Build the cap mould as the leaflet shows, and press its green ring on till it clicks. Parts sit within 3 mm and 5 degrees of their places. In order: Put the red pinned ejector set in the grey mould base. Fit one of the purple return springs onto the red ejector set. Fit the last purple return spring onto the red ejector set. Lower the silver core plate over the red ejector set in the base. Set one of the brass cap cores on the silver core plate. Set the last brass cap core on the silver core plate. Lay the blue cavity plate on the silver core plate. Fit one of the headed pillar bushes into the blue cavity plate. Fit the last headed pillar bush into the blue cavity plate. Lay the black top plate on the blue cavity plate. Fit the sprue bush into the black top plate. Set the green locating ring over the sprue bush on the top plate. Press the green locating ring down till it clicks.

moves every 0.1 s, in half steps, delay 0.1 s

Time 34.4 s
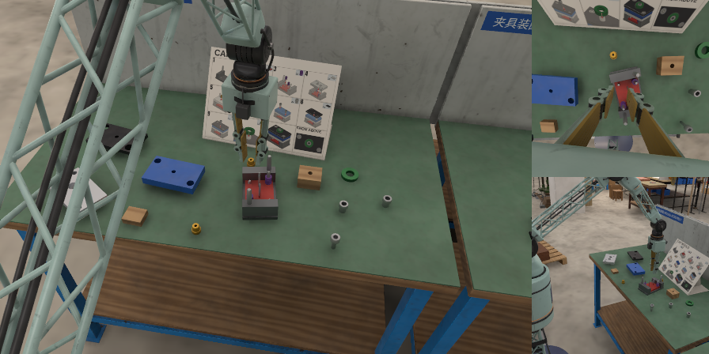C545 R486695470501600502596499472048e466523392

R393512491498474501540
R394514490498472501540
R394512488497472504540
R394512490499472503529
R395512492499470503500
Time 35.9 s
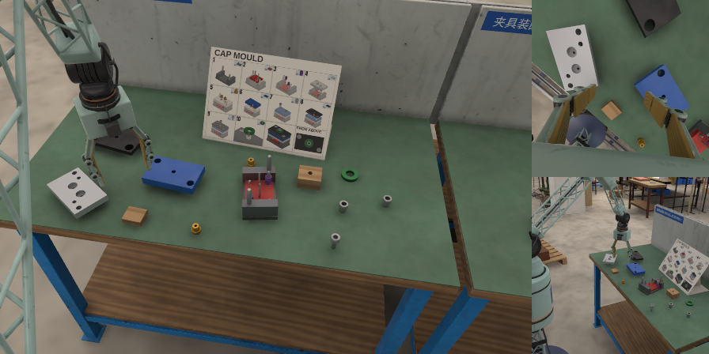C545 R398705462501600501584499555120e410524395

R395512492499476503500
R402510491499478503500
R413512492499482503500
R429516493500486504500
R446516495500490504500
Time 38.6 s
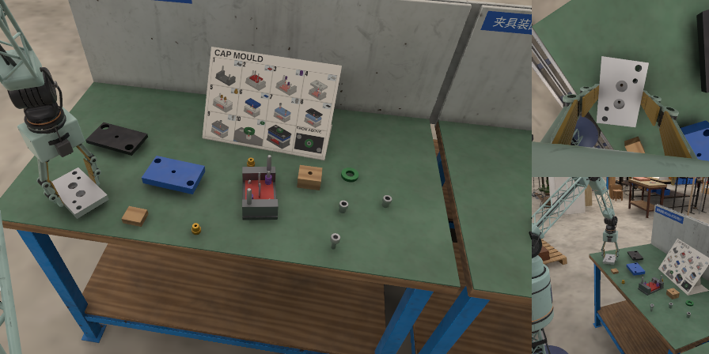C545 R367720459500600500569500572099e389536398

R500500500500500500490
R500500500500500500490
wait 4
R500484500
R504468500
R521448501500504500500
R543436501500508500500
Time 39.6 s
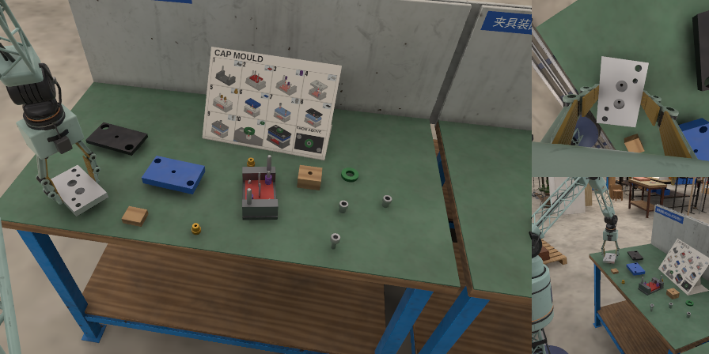C545 R369714459500600501570500571099e391532396

R571442503498510501500
R593458503498512501500
R603474505498516501500
R606480503499516498500
R605480504501516497500
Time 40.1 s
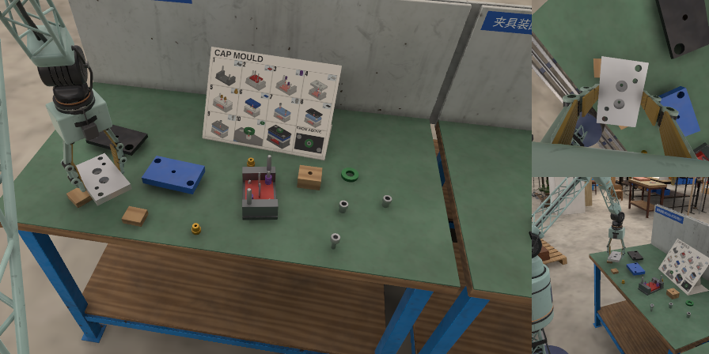C545 R394704460498600500578501562099e408523394

R604482502499518498500
R604482502499520498500
R605482504498520496500
R605482504498520496500
R603482505501520497500
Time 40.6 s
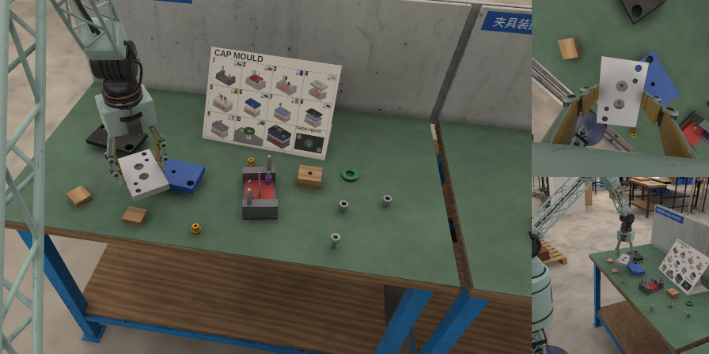C545 R422701461498600500589502546099e427519393

R602482503501520497500
R604482502501520497500
R605482504499520498500
R605482504499520498500
R603482505501520497500
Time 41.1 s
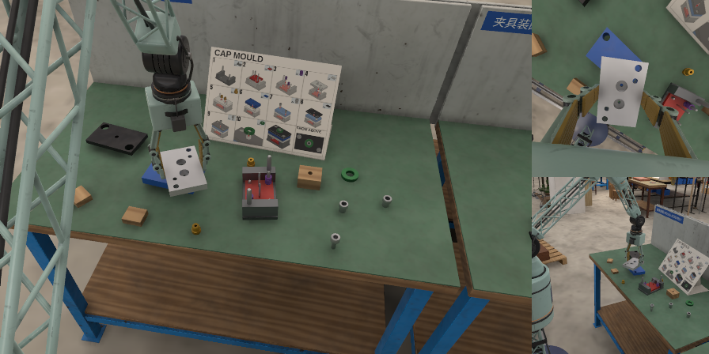C545 R451697462498600500596502528099e446518391

R602482503501518497500
R604482502501518497500
R605482504501516497500
R602484503501516497500
R597484503500514496500
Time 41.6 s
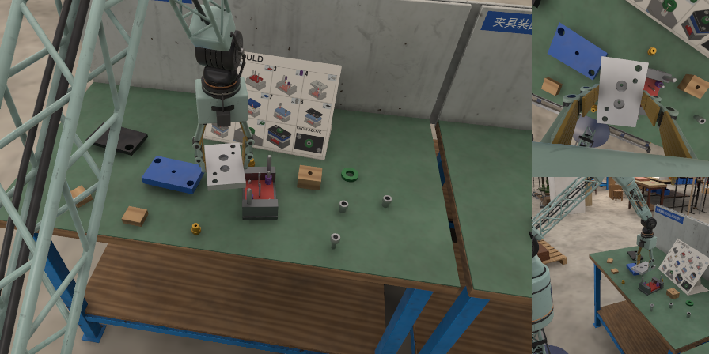C545 R480693462498600500599502512099e463518389

R584488503501512497500
R570494501501508497500
R555502502501506497500
R537508502
R519510502501502497500
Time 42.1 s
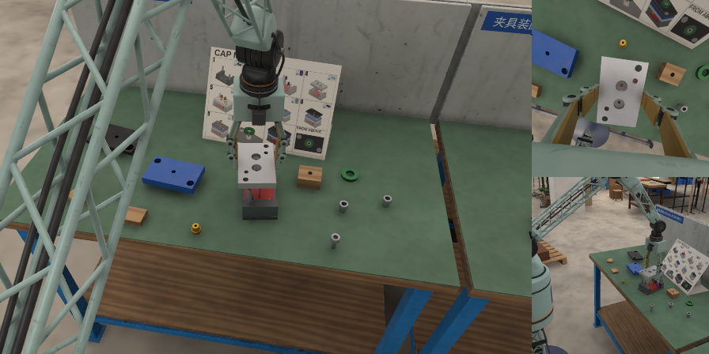C545 R498694463498600500600502504099e474521388

R505506502
hold
R497496499
hold
hold
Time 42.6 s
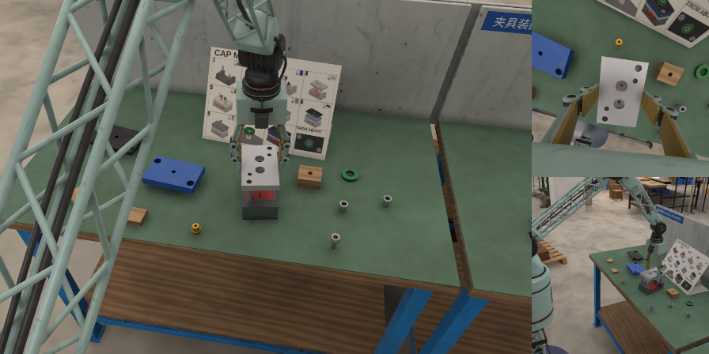C545 R498695463500600501600500504099e474522389

R500496500
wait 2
R499498498
R501500497
R502504499
R500506500
R500506500
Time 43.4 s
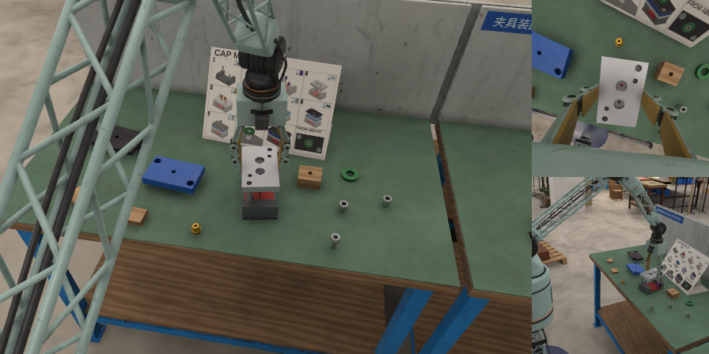C545 R499697463499600500600501504099e475523390

R500506500
R500506500
R500506500
R500504500
R500504500
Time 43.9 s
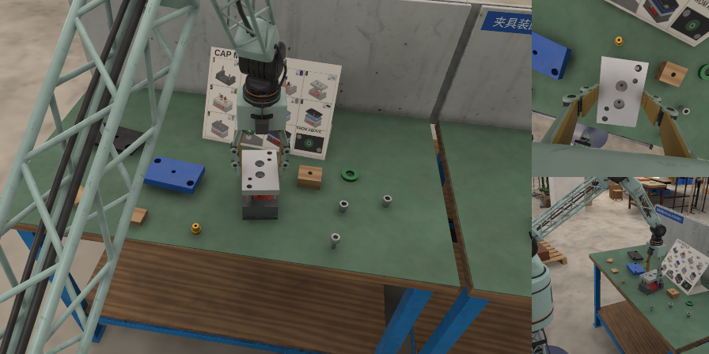C545 R499700463500600500600500504099e475525391

R500506500
R499506498
R500506500
R500506500
R500508500
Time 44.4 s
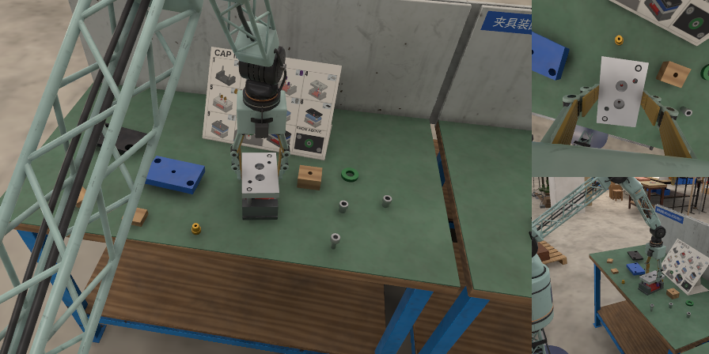C545 R499703463500600500600500504099e476527392

R500508500
R500506500
R500504500
R499504498
R499506498
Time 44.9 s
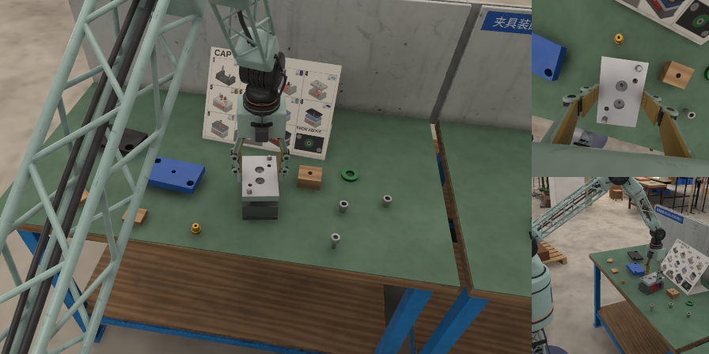C545 R499706463500600501600500504099e476529394

R500506500497500499500
R500506500
R500506500
R500506500
R500506500
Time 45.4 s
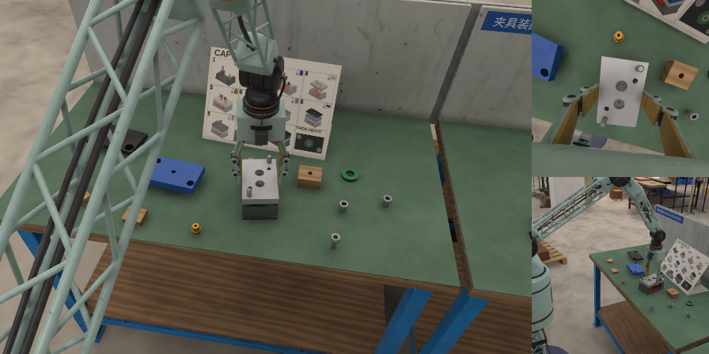C545 R499709463500600500600500504099e476531395

R500508500
R500504500
R500500500
hold
R500498500
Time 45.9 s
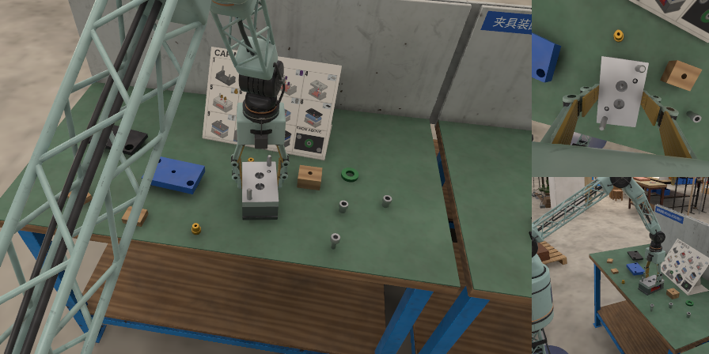C545 R499712463500600500600500504099e476532396

hold
hold
R500498500500502500512
R500502500
R500502500500500500500
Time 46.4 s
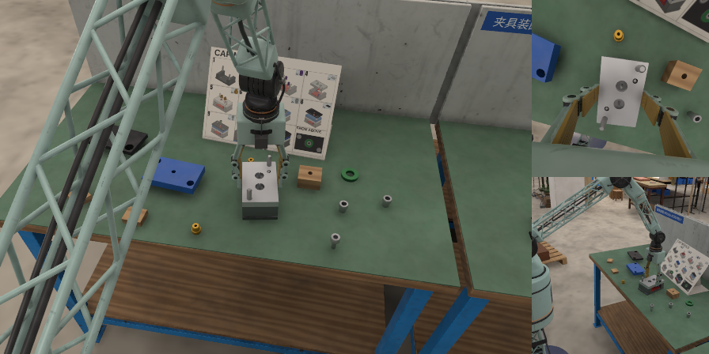C545 R499712463500600500600500503105e477532396

hold
hold
hold
R500498500
R500484500
R500468500
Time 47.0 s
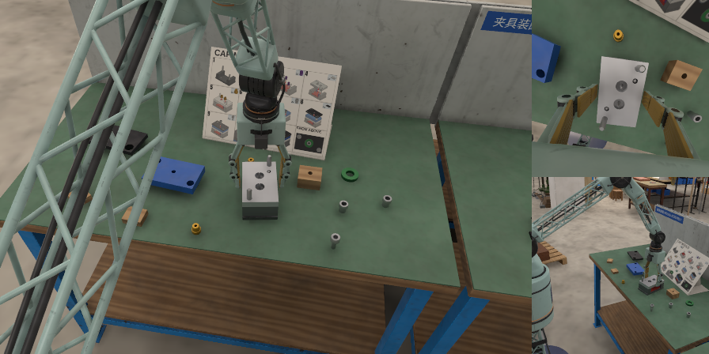C545 R499711463500600500600500503112e476532396

R497448508
R495436521
R490438552
R484452580500500500460
R479478597498500501460
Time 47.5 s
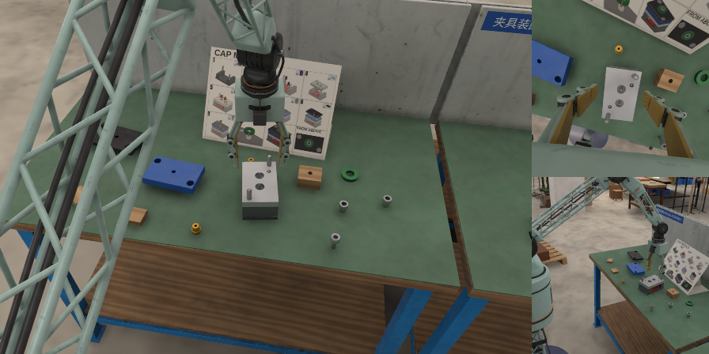C545 R497695474500600500600500503112e472527394

R478496600500500500460
R481526592502498499460
R483552578502498499460
R490566552503500501465
R495568530
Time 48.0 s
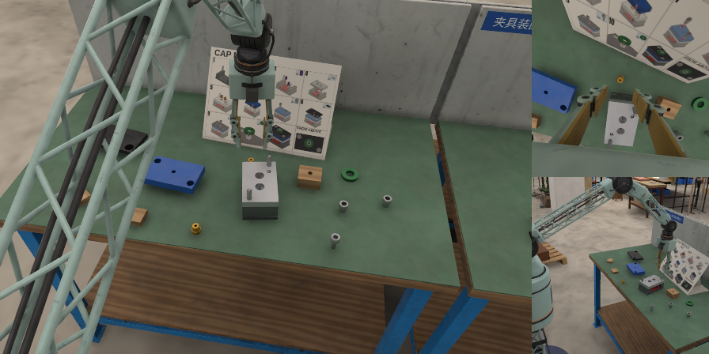C545 R492703495500600498600500504050e469546407

R497558513
R496546506
R498530501
R500516500
hold
